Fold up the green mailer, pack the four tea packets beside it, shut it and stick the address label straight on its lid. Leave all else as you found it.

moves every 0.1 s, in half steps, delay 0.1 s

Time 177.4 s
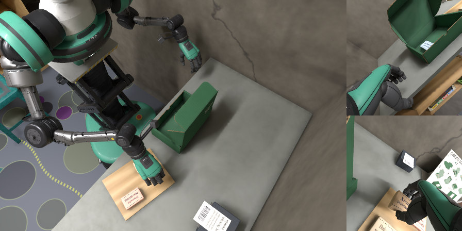C561 R482715304500600500568500427039t516519625i521573626m504573625r487569622l472570609e382687331 L519717434504600495432507573052t515487624i521420625m504420625r488419621l473418609e440700503

R449478621501482502500
R456478624501482502500
R476480621501484502500
R506486614501488502500
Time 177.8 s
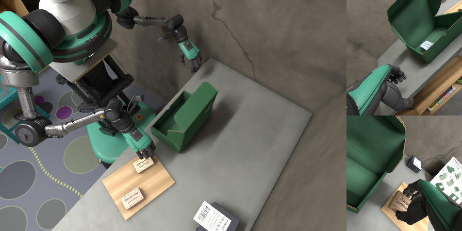C561 R472711329500600500577500436039t516519625i521573626m504573625r487569622l472570609e373690333 L519717434504600495432507573052t515487624i521420625m504420625r488419621l473418609e440700503

R542492601
R568496589
R577498585
R582500566
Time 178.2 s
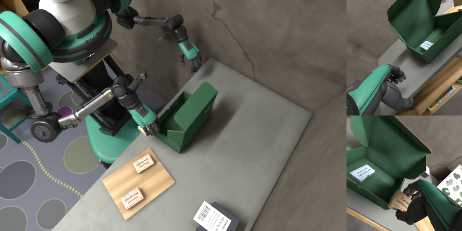C561 R479709351500600500580500440039t516519625i521573626m504573625r487569622l472570609e385694340 L519717434504600495432507573052t515487624i521420625m504420625r488419621l473418609e440700503

R592500528e584484524
R588512496
R567538479
R543560477
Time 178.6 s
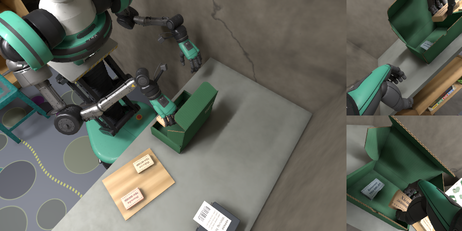C561 R497710359499600500580501440039t516519625i521573626m504573625r487569622l472570609e403692347 L519717434505600495432507573052t515487624i521420625m504420625r488419621l473418609e440700503

R524572482
R512572489
R504566492
R501554494
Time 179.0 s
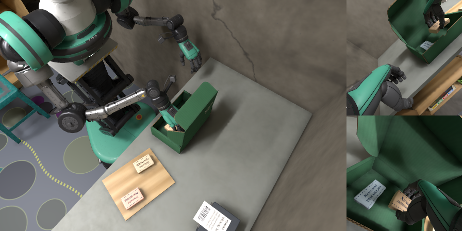C561 R504724356499600501580501440039t516519625i521573626m504573625r487569622l472570609e404693349 L519717434504600495432507573052t515487624i521420625m504420625r488419621l473418609e440700503

R500546497
R499534498t499502500i500501500m501500500r500499500l500501500
Rt499496500i500506500m500505500r500506501l500507501
Rt499490500i500511500m500511500r500513500l500516501
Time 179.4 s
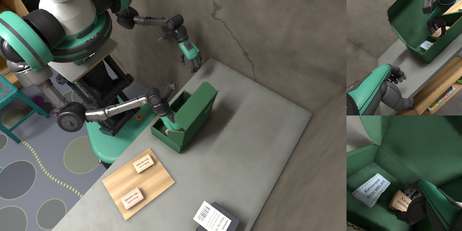C561 R504735355499600501580501440040t516519625i521573626m504573625r487569622l472570609e402694351 L519717434504600495432507573052t515487624i521420625m504420625r488419621l473418609e440700503

Rt499489499i500513500m500513500r501513500l500518500
R500500500m500509500r500513499
hold
Rt500498500
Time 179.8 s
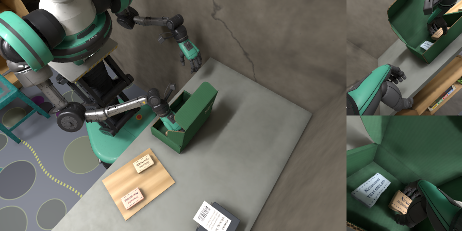C561 R504735355500600500580501440063t515508624i521586626m504586625r488583622l472588610e402695351 L519717434504600495432507573052t515487624i521420625m504420625r488419621l473418609e440700503

hold
hold
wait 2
R500476500
R500450500e508490487
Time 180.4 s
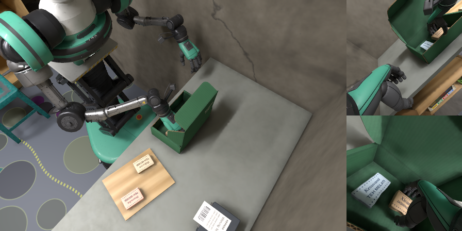C561 R504735355500600500580501440066t515506624i521587626m504587625r487588621l473588610e402695351 L519717434504600495432507573052t515487624i521420625m504420625r488419621l473418609e440700503

R497430502e512486483
R491422504
R477414512
R460414520
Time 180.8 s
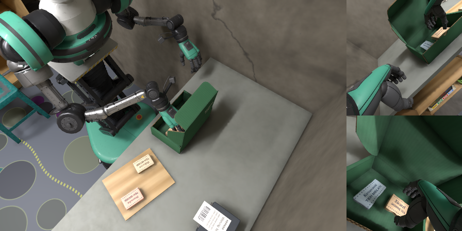C561 R503721356500600501580500440066t515506624i521587626m504587625r487588621l473588610e404692348 L519717434504600495432507573052t515487624i521420625m504420625r488419621l473418609e440700503

R432444523
R410478513
R406496478
R414500440e412498456
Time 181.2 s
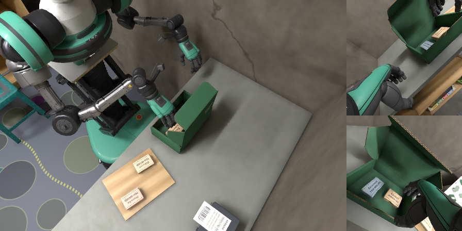C561 R490709360500600500580500440066t515506624i521587626m504587625r487588621l473588610e397694346 L519717434504600495432507573052t515487624i521420625m504420625r488419621l473418609e440700503

R423502418
R430504410500500503500
R439504403496504505500
R451504392492510506500i500499500
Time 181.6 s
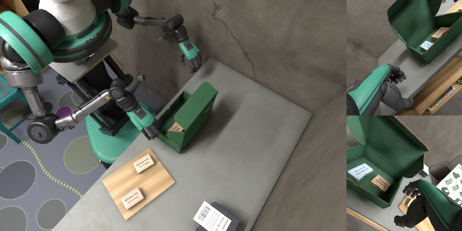C561 R473709344500600500580500440066t515506624i521587626m504587625r487588621l473588610e378692337 L519717434504600495432507573052t515487624i521420625m504420625r488419621l473418609e440700503

R467508377489516508500
R483510365487520512500
R489510360485524514500e508472471
R489510360485524514500
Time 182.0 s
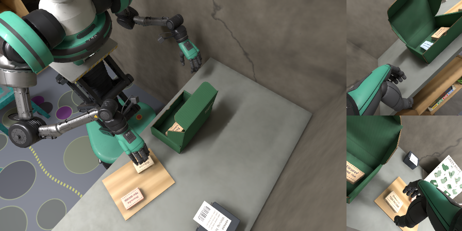C561 R465711318493600494573501432066t515506624i521587626m504587625r487588621l473588610e369687330 L519717434504600495432507573052t515487624i521420625m504420625r488419621l473418609e440700503

R489510370486522515500
R490508384488518514500
R492506410490514510500
R495504434492510506500
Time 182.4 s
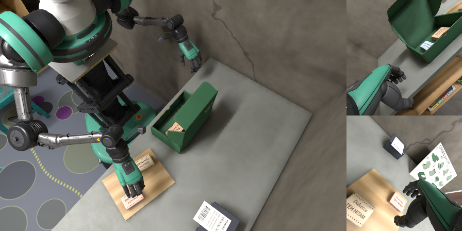C561 R462713289481597487561501421066t515506624i521587626m504587625r487588621l473588610e374682326 L519717434504600495432507573052t515487624i521420625m504420625r488419621l473418609e440700503

R499502466495506504500
R500500490
hold
hold
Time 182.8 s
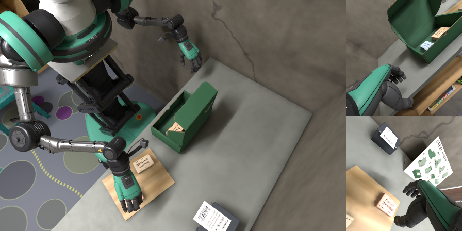C561 R461713280477596485557501418066t515506624i521587626m504587625r487588621l473588610e376680325 L519717434504600495432507573052t515487624i521420625m504420625r488419621l473418609e440700503

hold
R500526500
R499550498
R499564498
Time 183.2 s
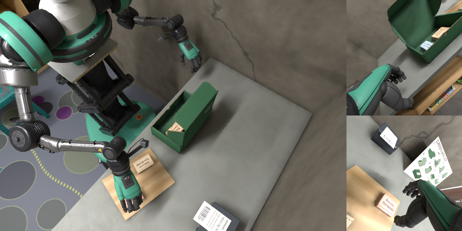C561 R461715280477596485557501418066t515506624i521587626m504587625r487588621l473588610e376681325 L519717434504600495432507573052t515487624i521420625m504420625r488419621l473418609e440700503

R499562498
R498558501
R500550500t500502500i500499500m500498500r500498500l500500499
R500538500t500505500m500499500
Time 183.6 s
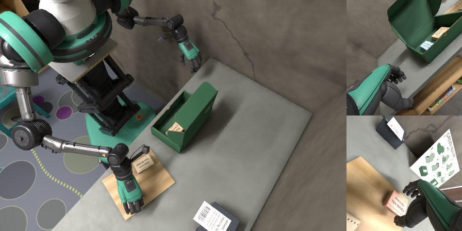C561 R461728280477596485557501418066t515506624i521587626m504587625r487588621l473588610e375684328 L519717434504600495432507573052t515487624i521420625m504420625r488419621l473418609e440700503

R500524500t500502500m500499500l500501499
R500512500l500499500
Rl499503499
Rt500499500i501500500
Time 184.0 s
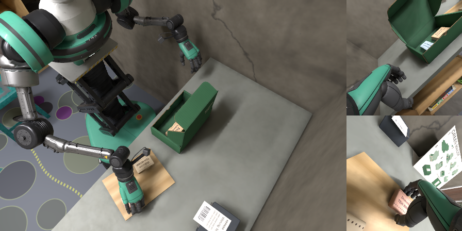C561 R461734280477596484557500418062t515509624i520585625m504586625r487586621l474584611e376686329 L519717434504600495432507573052t515487624i521420625m504420625r488419621l473418609e440700503

Rt500503500i501497500m500497500r500497500
Rt500505500i501492500m500492500r500491500l499499498
Rt500505500i501490500m500490500r500495500l499495499
Rt500505500i501495500m500495500r500495500
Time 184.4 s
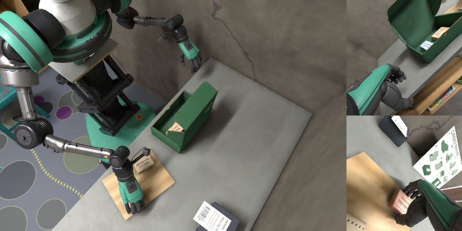C561 R461734280478596484557499418056t515512624i520584625m504581625r487581621l473583610e375686329 L519717434504600495432507573052t515487624i521420625m504420625r488419621l473418609e440700503

Rt500504500i501495500m500496500r500496500l499499499
Rt500504500i501495500l500498500
Rt500504500
Rl500498500
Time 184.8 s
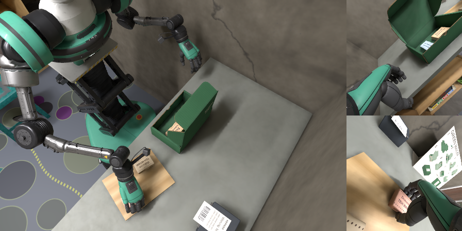C561 R461734280478596484557499418049t515515624i520582625m504576625r487576622l472579609e375686329 L519717434504600495432507573052t515487624i521420625m504420625r488419621l473418609e440700503

hold
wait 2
Rt500503500i500498500r500497500l500498500
Rt500508499i500496500m500497499
Rt501513498i500493500m500496499
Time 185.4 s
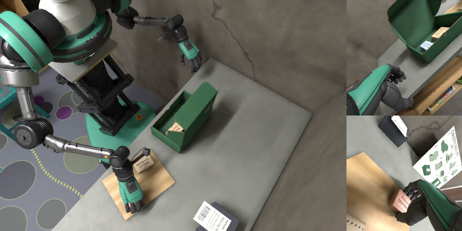C561 R461734280478596484557499418048t515516625i521581625m504576626r487576622l472577609e375686329 L519717434504600495432507573052t515487624i521420625m504420625r488419621l473418609e440700503

R497504502t500513498i500492499m500495499r500498500l500498500
R497496502t500511498r500497500e498494494
R497484500i501492499m500495499r500496500l500497500e497490490
R499454498t499506499i501495500
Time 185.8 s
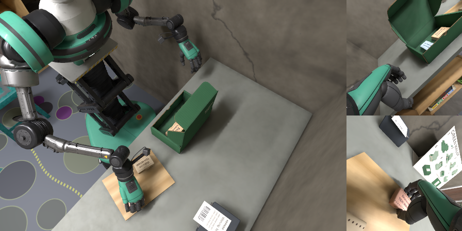C561 R461734280477596484557500418037t516524624i520578625m504574625r487574622l472574609e375685329 L519717434504600495432507573052t515487624i521420625m504420625r488419621l473418609e440700503

R500430500t499503500i500497500m500497500r501496500l500498500
R500426500t499501500i500499500l500498500
R500438500
R500464500t499502500r500497500l500498500
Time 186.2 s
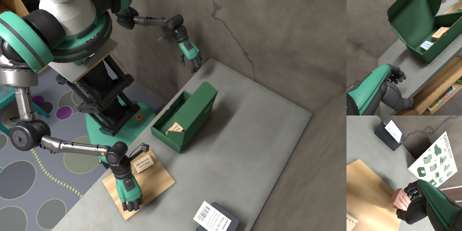C561 R461722280477596484557500418037t516522624i521575625m504572625r488571622l472572609e375682326 L519717434504600495432507573052t515487624i521420625m504420625r488419621l473418609e440700503

R500488500t499502500
Rt499502500
Ri500500501
R500498503500498500500t499502500
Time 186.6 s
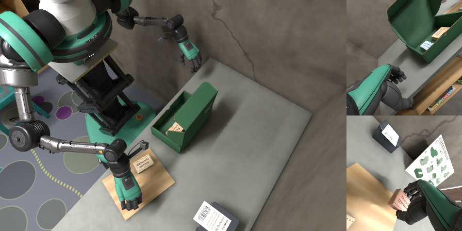C561 R461717280477596485557501418039t516520625i521576625m504572625r487570622l472570609e375681325 L519717434504600495432507573052t515487624i521420625m504420625r488419621l473418609e440700503

R500496520500484500500
R502494539500466500500r500498499
R503492560500446500500t499503499i500499499m500498500l500499500
R506490574502432499500
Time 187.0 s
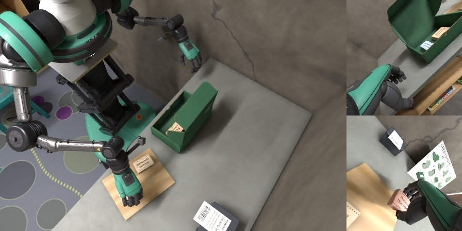C561 R461716284479596482567501425040t516519625i521576626m504572625r487570622l472570609e372681325 L519717434504600495432507573052t515487624i521420625m504420625r488419621l473418609e440700503

R504490582502426499500r500498500
R506490584502424499500e448468487
R506490584502422499500
R506490584502422499500
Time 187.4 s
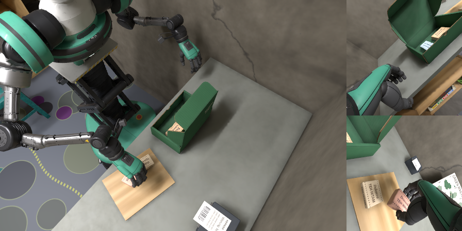C561 R463714300491596473595500469039t516519624i521575625m504571626r487569622l472569609e360677323 L519717434504600495432507573052t515487624i521420625m504420625r488419621l473418609e440700503

R504490585503422500500
R504488582503422500500
R506488581502422499500
R507488582502422499500
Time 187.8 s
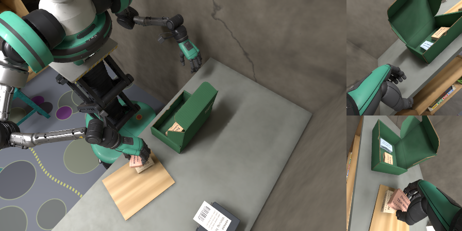C561 R465712318507596473596501526039t516519624i521575625m504571626r487569622l472569609e356671320 L519717434504600495432507573052t515487624i521420625m504420625r488419621l473418609e440700503

R516488588502424499500
R528490597502430499500
R545492596501452502500
R560494593501476502500
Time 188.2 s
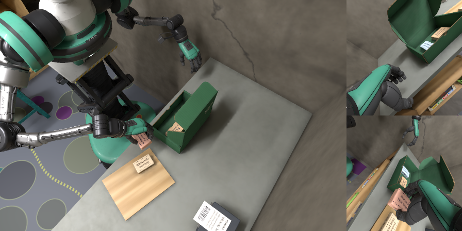C561 R469710338520596481568500573039t516519624i521575625m504571626r487569622l472569609e363673320 L519717434504600495432507573052t515487624i521420625m504420625r488419621l473418609e440700503

R568498589
R571498587
R571498587
R572498586
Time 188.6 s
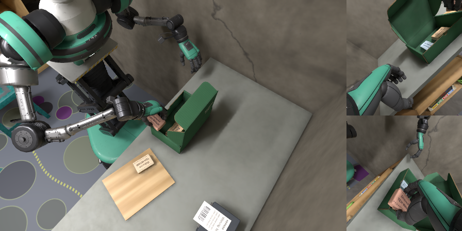C561 R483709357521596484560500580039t516519624i521575625m504571626r487569622l472569609e382679324 L519717434504600495432507573052t515487624i521420625m504420625r488419621l473418609e440700503

R574498582
R578500574
R589506548
R590516520
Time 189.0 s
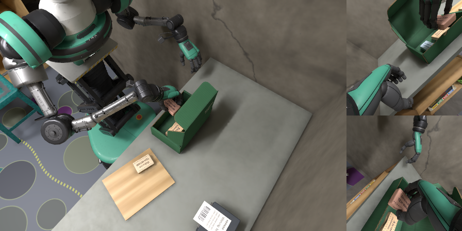C561 R499709375521596484560500580039t516519624i521575625m504571626r487569622l472569609e402682333 L519717434504600495432507573052t515487624i521420625m504420625r488419621l473418609e440700503

R568540501
R540560490500500497500
R519564488
R508558491
